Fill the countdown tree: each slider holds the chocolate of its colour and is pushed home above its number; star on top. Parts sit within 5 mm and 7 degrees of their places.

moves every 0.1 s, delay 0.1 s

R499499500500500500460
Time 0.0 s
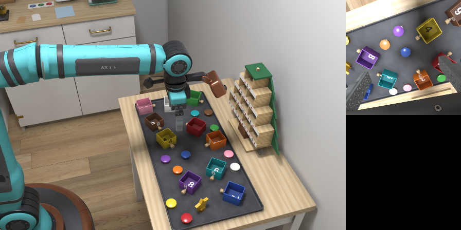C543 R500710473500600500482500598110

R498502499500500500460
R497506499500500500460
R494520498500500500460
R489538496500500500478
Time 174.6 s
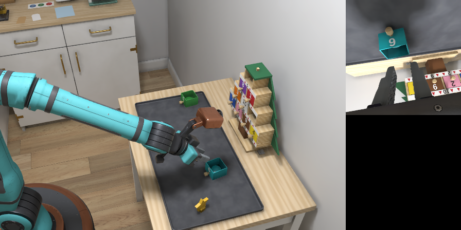C543 R525741453564571530458500591025

R498523495
R499516498
hold
hold
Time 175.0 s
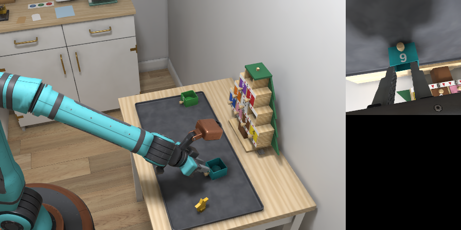C543 R524748451564571530458500591025

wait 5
R499499501
hold
hold
R501508502
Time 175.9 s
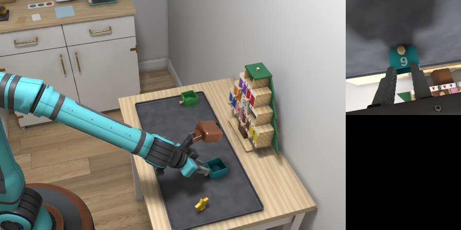C543 R524749451564571530458500591025

R504517504
R507526505
R508529505
R506524504500500499500
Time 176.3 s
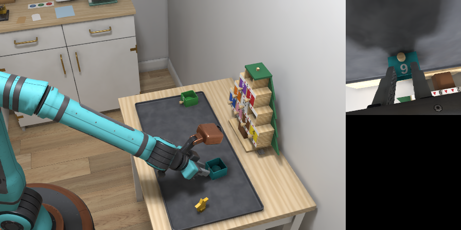C543 R526755452564571530458500591025

R504517503
hold
hold
hold
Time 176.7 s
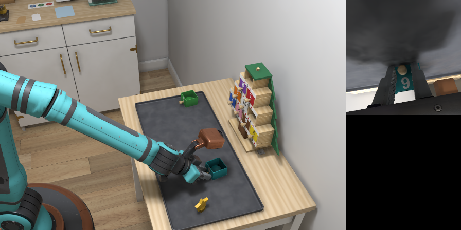C543 R527759453564571530458501591025

R499499500500499500483
hold
hold
hold
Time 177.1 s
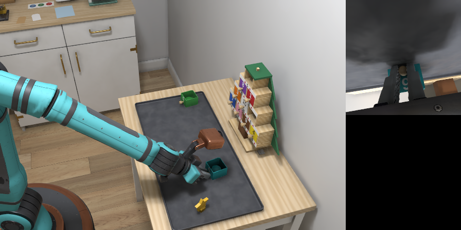C543 R527760453564571530457501590013

R500497501
R501490503500501500500
R504479508500502500500
R508464516500503500500
R513451523500504500500
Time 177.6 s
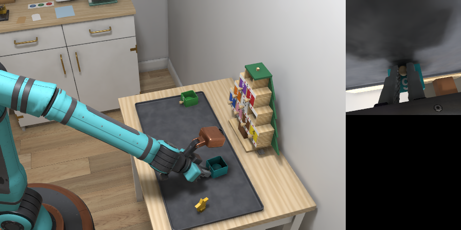C543 R528756454564571529458500591013

R518444531500505499500
R522442537500506499500
R525444542500507499500
R528447546501508499500
